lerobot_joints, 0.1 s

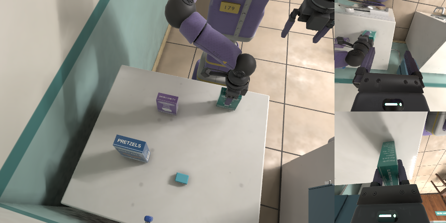R joints 104 3 -115 86 101 -67 -11, 351 44 58, 0 -1 -100, -100 1 0, 30. L joints 136 56 -93 118 -54 106 -113, 265 164 292, 0 0 -100, 0 100 0, 68. Torso joints 363. Camera 756 -44 724, -41 -14 -90, -26 96 -3
{"right_j1.pos": 103.5, "right_j2.pos": 3.2, "right_j3.pos": -114.7, "right_j4.pos": 85.8, "right_j5.pos": 101.1, "right_j6.pos": -67.2, "right_j7.pos": -11.1, "right_grip.pos": 44, "left_j1.pos": 136.3, "left_j2.pos": 55.8, "left_j3.pos": -93.0, "left_j4.pos": 118.0, "left_j5.pos": -54.0, "left_j6.pos": 106.0, "left_j7.pos": -113.2, "left_grip.pos": 100, "t1.pos": 362.9}

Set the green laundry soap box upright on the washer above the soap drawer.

{"right_j1.pos": 103.4, "right_j2.pos": 3.1, "right_j3.pos": -114.7, "right_j4.pos": 85.6, "right_j5.pos": 101.1, "right_j6.pos": -67.2, "right_j7.pos": -11.2, "right_grip.pos": 65, "left_j1.pos": 136.2, "left_j2.pos": 55.8, "left_j3.pos": -93.0, "left_j4.pos": 117.9, "left_j5.pos": -54.0, "left_j6.pos": 106.0, "left_j7.pos": -113.3, "left_grip.pos": 100, "t1.pos": 362.8}
